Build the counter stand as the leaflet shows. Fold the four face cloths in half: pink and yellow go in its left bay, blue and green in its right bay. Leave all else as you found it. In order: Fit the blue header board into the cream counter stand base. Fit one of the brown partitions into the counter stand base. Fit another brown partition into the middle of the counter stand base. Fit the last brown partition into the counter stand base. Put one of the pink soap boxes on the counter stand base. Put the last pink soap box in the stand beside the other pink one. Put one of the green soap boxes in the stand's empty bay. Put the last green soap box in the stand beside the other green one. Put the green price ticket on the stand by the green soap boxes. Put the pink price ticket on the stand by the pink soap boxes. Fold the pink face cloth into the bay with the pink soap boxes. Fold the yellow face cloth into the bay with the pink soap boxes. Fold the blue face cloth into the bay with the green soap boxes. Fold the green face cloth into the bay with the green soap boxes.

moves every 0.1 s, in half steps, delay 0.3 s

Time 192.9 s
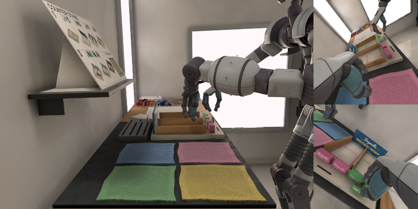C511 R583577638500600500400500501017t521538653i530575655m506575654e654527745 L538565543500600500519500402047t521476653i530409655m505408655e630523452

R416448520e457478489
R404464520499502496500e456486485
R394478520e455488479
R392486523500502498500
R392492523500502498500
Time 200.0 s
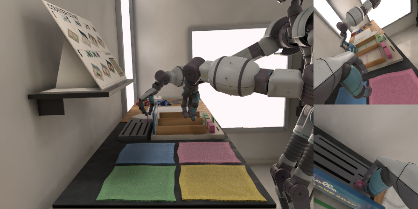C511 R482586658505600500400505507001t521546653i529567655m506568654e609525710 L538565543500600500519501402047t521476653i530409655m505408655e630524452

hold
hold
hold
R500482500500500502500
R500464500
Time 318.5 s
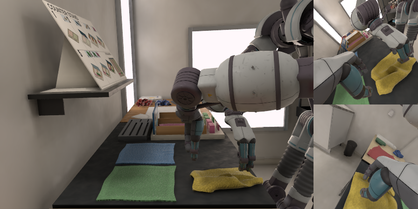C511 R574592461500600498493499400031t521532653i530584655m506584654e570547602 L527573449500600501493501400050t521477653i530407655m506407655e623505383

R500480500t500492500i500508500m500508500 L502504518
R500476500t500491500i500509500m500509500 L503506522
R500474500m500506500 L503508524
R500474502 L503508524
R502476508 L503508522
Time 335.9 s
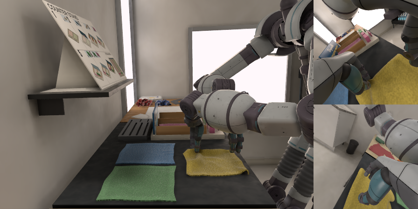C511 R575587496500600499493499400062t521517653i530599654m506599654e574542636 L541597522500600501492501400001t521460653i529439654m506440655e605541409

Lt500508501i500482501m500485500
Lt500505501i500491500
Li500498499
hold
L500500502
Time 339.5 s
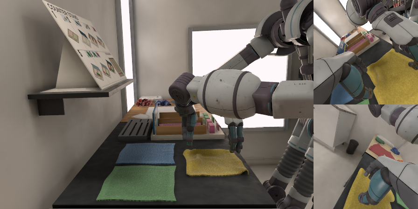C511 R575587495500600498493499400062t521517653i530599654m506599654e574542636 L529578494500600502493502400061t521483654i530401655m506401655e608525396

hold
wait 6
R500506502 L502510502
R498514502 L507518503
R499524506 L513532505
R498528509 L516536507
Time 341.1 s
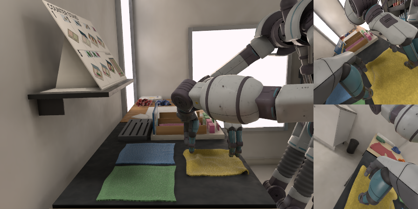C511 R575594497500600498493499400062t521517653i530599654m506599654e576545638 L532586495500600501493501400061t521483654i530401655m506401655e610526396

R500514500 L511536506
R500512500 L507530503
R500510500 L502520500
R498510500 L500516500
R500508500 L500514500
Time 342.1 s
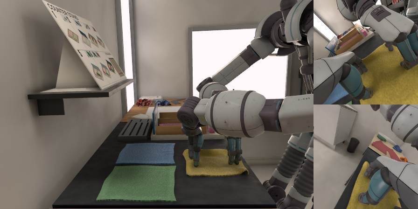C511 R575601498500600499493499400062t521517653i530599654m506599654e579547638 L536600496500600501493501400061t521483654i530401655m506401655e613531398

L500504500t500501500
hold
Lt500501499
Li500500499
Rm500501500
hold
Rt500505500i500497500m500497500 Lt500496500i500504500m500503500
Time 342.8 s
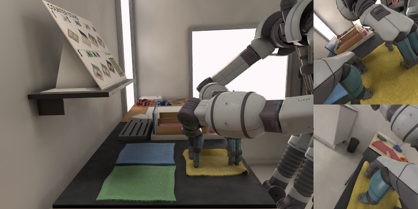C511 R575601498500600499493499400062t521517653i530599654m506599654e579547638 L536601497500600501493501400062t521483653i530401654m506401654e613532398

Ri500495500m500495500 Lt500495501m500505500
Li500505501
R500504500t500505500i500495500m500495500 Lt500495500m500505500
Rt500505500i500495500m500495500 Li500505500m500505500
Rm500495500 Lt500495500i500506500m500505500
Rt500505500i500495500m500495500 Lt500495500m500505500
Rt500501500i500495500m500495500 Li500506500m500505500
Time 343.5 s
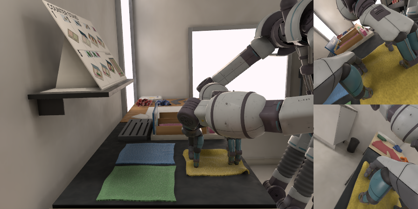C511 R575601498500600499493499400056t521518653i530595655m506594655e579547638 L536601497500600501493501400055t521480653i530404655m506405655e613532398

Ri500495500m500495500 Lt500495500i500507500m500505500
Ri500495500m500495500 Lt500495500i500507500m500506500
Ri500494500m500494500 Lt500495500i500508500m500506500
Ri500494500m500494500 Lt500494500i500503499m500506500
Ri500493500m500494500 Lt500494500m500506500
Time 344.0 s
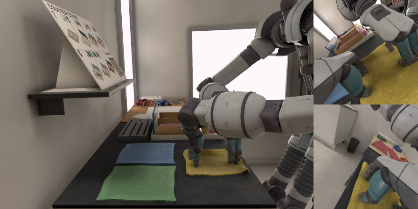C511 R575601498500600499493499400050t521519654i530590655m506587655e579547638 L536600497500600502493502400045t521476654i530409655m506412655e613532398

Ri500493500m500494500 Lt500494499m500506499
Ri500492499m500494499 L500504498t500493499m500507499
Ri500496499m500493499 Li500501500
Rm500494500 Lm500506500
Rm500495500 Lt501496500m500506500
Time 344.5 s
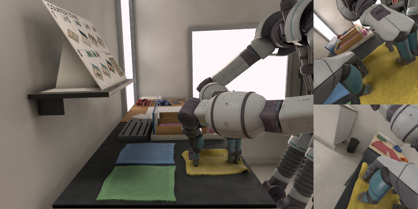C511 R575601497500600498493498400044t521518654i530585656m506579655e579547638 L536601497500600502493502400034t521470653i530411655m506420655e613532398

Rm500494500 Lt501496500m500506499
Rm500494500 Lt500496500m500507499
Rm500494500 Lt500496500m500501499
Rm500494500 Lt500495500
Rm500493500 Lt500495500
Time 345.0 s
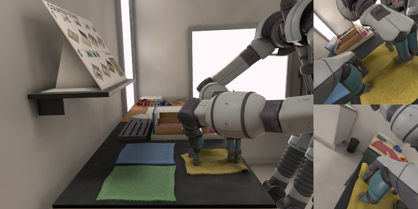C511 R575601498500600498493498400038t521518654i530583655m505571655e579547638 L536601497500600502493502400025t521465653i530412655m505426655e613532398

Rm500493499 Lt500494500
Rt501512499i500495499m501497498 Lt500494500
Rt501520498i500491498m501496497 Lt500493500
Rt502524496i500488497m501494496 Lt500492499
Rt501519496i500489497m500493497 Lt500493498i500504499m500502499
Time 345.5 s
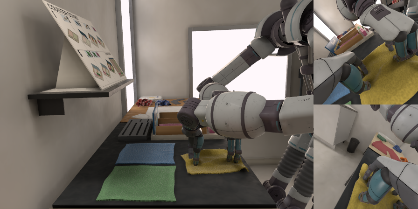C511 R575601497500600498493498400033t521519654i530581655m505564656e579547638 L536601496500600502493502400022t521461654i530411655m505426655e613531398

Rt501513497i500492498m500494498 Lt501488496i500509499m501505499
Ri499495499 Lt502483494i500513498m501507498
Rt501509498i499495499 Lt502484494i500511497
Rt501510498i500495499 Li500508498m500505498
Rt501511498i500494499 Lm500506498
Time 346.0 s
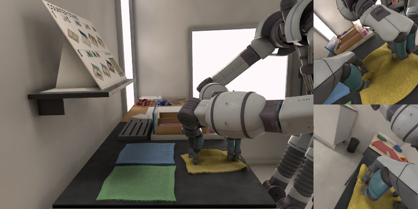C511 R575601498500600499493499400004t522539651i530568652m506559653e579547638 L536601497500600501493501400009t522451652i530416654m506428654e613532398

Rt501512497
Ri500493498
Rt501512497
hold
Rt501513497
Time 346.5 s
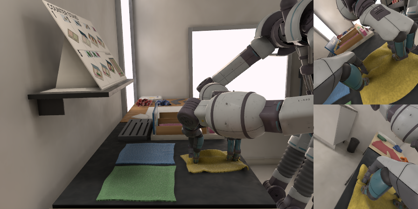C511 R575601498500600499493499400002t522540652i530566653m506560653e579547638 L536601497500600501493501400001t522447651i530422653m506429654e613532398

Ri499493498
hold
Rt501513496
R500500500i500493497 L500498498
R500496500 L500494500
R500488498 L498488500
R500482498 L498482500t501490497
R500478498 L498478500
R500478500 L500476500t501489496m500507497
R500474500 L500474502i500505498
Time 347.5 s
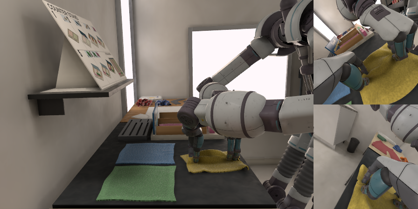C511 R575599498500600498493498400002t522540652i530565653m506560654e578547638 L536599497500600501493501400001t523447651i530422653m506429655e613531398

R500470498 L498470500
R502466498e485482497 L497466503
R502464498 L497462503
R502462500 L497462503
R502462498 L497464503
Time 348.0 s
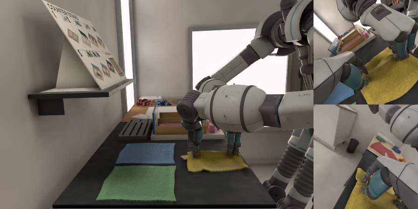C511 R575593497500600498493498400002t522540652i530565653m506560654e576544638 L535592497500600501493501400001t522446651i530422653m505429655e612528397

R500460498 L495460503
R500460498 L495460503
R502460500 L497460503
R502460500 L497462505
R498460502 L493460508
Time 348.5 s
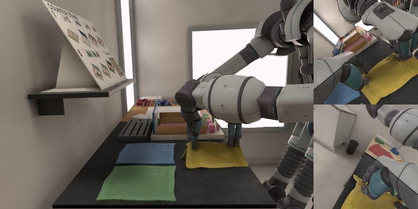C511 R575582497500600498493498400002t522540652i530565653m506560654e572540637 L534581498500600501493501400001t522446651i530422653m505429655e610526396

R499460504 L492460510
R498458511 L492458512
R495458513 L491458514
R493458516 L489458517
R494460518 L490460519
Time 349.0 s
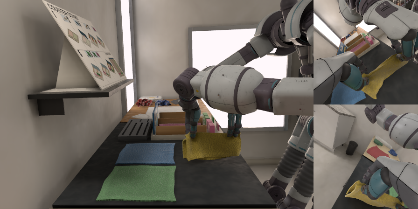C511 R575573498500600498493498400002t522540652i530565653m506560654e569536637 L533572499500600501492501400001t523446651i530422653m505429655e607524396

R492460518e487470515 L488460521e475492509
R492462518 L488460521
R494464518 L490462519
R495468515 L491468516
R496476511 L494478511
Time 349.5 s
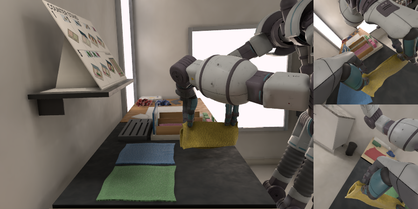C511 R573562502500600498493498400002t522540652i530565653m506560654e567529641 L531562504500600501492501400001t523446651i530422653m505429655e601522399

R497486507 L493484508
R498494502
hold
L500500500
hold
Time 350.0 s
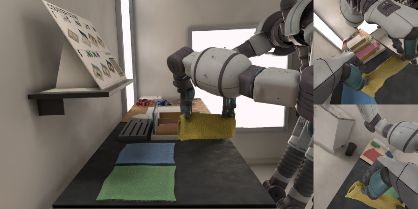C511 R571556505500600498493498400002t522540652i530565653m506560654e566526643 L529555507500600501492501400001t523446651i530422653m505429655e597522401

hold
hold
hold
hold
hold
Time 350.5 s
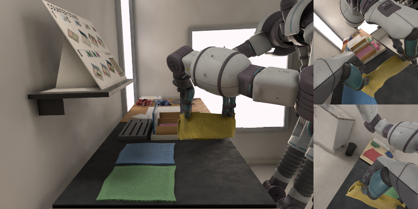C511 R571556505500600498493498400002t522540652i530565653m506560654e566525643 L529555507500600501492501400001t523446651i530422653m505429655e597522401

hold
hold
hold
hold
hold
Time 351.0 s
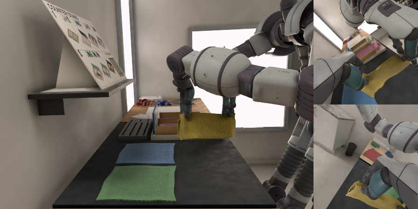C511 R571556505500600499493499400002t522540652i530565653m506560654e566525643 L529555507500600501492501400001t523446651i530422653m505429655e597522401

hold
hold
R498500511 L494500511
R493500524 L489500525
R486498542 L484498542
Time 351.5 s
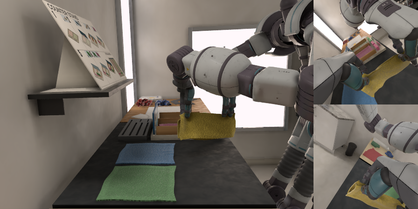C511 R571556505500600498493499400002t522540652i530565653m506560654e566525643 L529555507500600501492501400001t523446651i530422653m505429655e597522401

R481498553 L481498553
R480498558 L478496558
R480498558 L478498558
R480498558 L478496558
R480496558 L480496558
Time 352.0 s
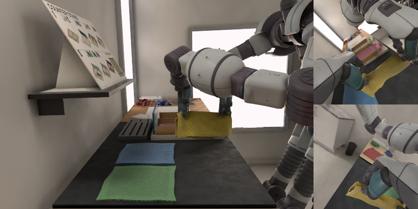C511 R568555513500600498493498400002t522540652i530565653m506560654e570523653 L526555516500600501492501400001t523446651i530422653m505429655e590526409

R480496558 L480496558
R479496556 L478496560
R480498558e527476551 L480498560
R480498558 L480496558
R480496558 L480494558500498502500
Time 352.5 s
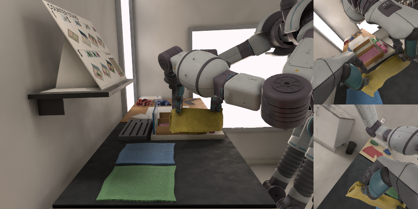C511 R562554529500600498493498400002t522540652i530565653m506560654e577519667 L520554532501600501492501400001t523446651i530422653m505429655e579530421

R479496556 L478494558
R479496556 L480496558
R480498558 L480498558
R480498558 L480496558
R482496557 L480496560
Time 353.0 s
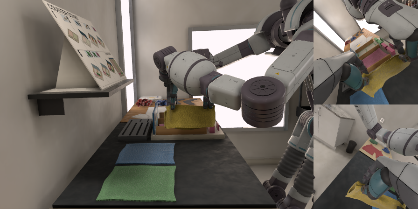C511 R558553542500600498493498400002t522540652i530565653m506560654e585514679 L516553545500600501493501400001t523446651i530422653m505429655e570532433

R485498554 L486498558e471496545
R489498554 L489498555
R495500552 L495496552
R499498551e538478535 L499498553
R503500551 L501500553
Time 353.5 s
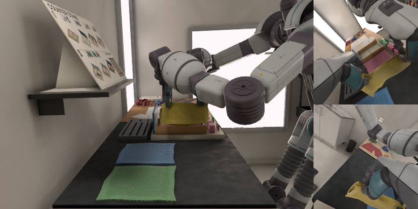C511 R553553556500600498493498400002t522540652i530565653m506560654e594510689 L511552560500600501493501400001t523446651i530422653m505429655e563531445

R502498549 L503498553
R506502548 L505502552
R504500548 L503500551
R505500550 L503500551i499505499
R503500551 L503500551
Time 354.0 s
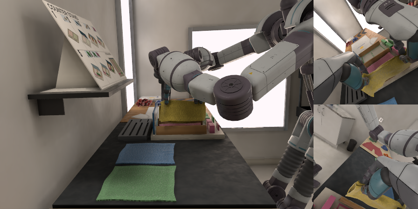C511 R553553569500600498493498400002t522541652i530565653m506560654e604506697 L511552573500600501493501400001t523446651i530422653m505429655e559532456

R504500548 L503500553
R504502546 L503500551
R504510538 L503508542
R502518528 L502516530
R501522512 L501522512
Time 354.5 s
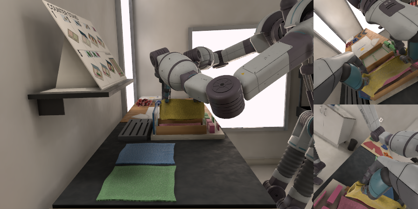C511 R554553581500600498493498400002t522541652i530565653m506560654e614502704 L512552586500600501493501400001t523446651i530422653m505429655e555532467

R500524500 L498524500
R498522492 L498522492
R500522490e491504496 L500522490
R499520488 L500520490
R499518488 L499520488
